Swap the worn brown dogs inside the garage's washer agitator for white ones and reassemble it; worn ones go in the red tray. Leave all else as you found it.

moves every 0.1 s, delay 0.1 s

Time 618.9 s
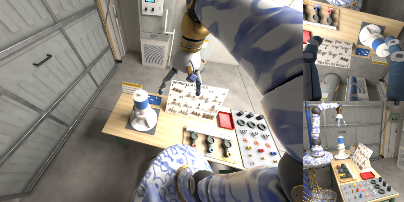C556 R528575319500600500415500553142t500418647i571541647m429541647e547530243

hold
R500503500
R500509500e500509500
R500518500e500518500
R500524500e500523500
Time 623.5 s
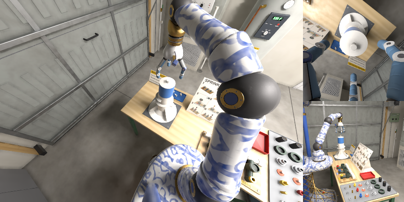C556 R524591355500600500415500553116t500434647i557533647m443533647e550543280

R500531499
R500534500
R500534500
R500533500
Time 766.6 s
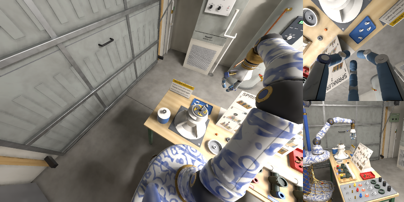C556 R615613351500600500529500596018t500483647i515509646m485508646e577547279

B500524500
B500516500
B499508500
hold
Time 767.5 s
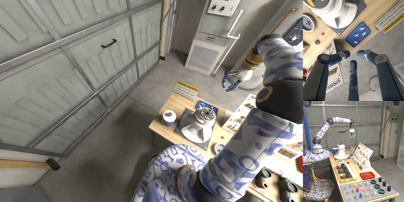C556 R615613351500600500528500596018t500483647i515509646m485508646e577548280

R507536507500488500500
R508545508500485500500
R508552508500483500500
R507552507501482500500
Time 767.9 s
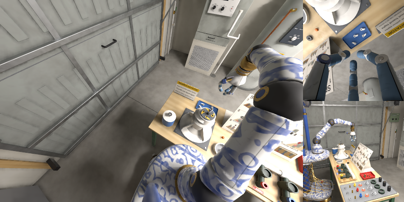C556 R617627353500600500513500599018t500483647i515509646m485508646e580551283

R506553506501482500500
R505553505501483500500
R503553504500483500500
R502552502500482499500
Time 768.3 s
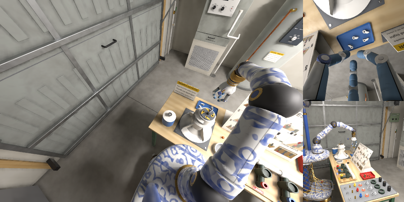C556 R620649356499600500488500599018t500483647i515509646m485508646e585559288

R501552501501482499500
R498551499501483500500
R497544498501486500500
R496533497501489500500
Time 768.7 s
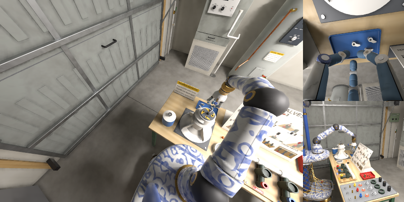C556 R620673356500600500461500592018t500483647i515509646m485508646e591570294

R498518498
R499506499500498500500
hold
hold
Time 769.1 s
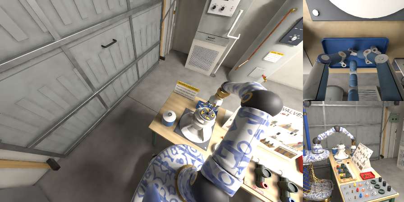C556 R619680356500600500454500589018t500483647i515509646m485508646e592572294

hold
hold
R505500494
R511500488
R517500483500501500500
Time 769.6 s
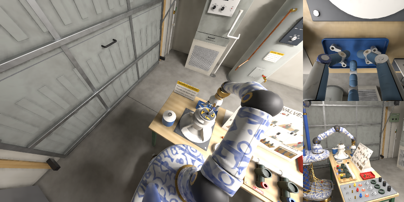C556 R620680354500600500454500589018t500483647i515509646m485508646e593571293

R518499481
R516500482500501500500
R512500486
R507500492
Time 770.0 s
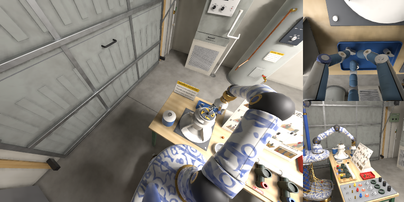C556 R627680347500600500455500589018t500483647i515509646m485508646e597570289

R503499497
hold
hold
R500506500
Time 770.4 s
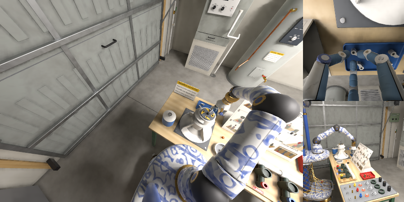C556 R629680346500600500455500589018t500483647i515509646m485508646e597570288

R500512500
R500514500
R499512500
R499507500
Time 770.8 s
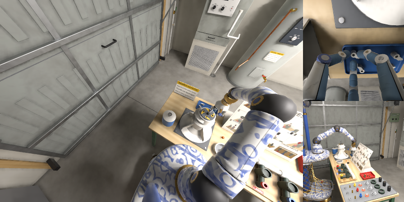C556 R628684346500600500455500589018t500483647i515509646m485508646e598572290

R500503500
hold
Rt500503500i499499500m502499500
Rt500505500i497498500m504498500
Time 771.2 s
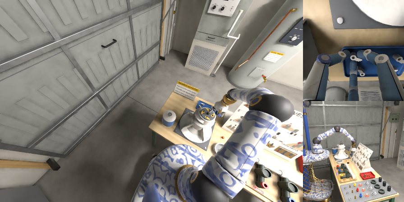C556 R628686346500600500455500589018t500483647i515509646m485508646e598573290

Rt500505500
Rt500505500i497498500m504498500
Rt500503500i499499500m504498500
Rt500503498i497498498m504498498
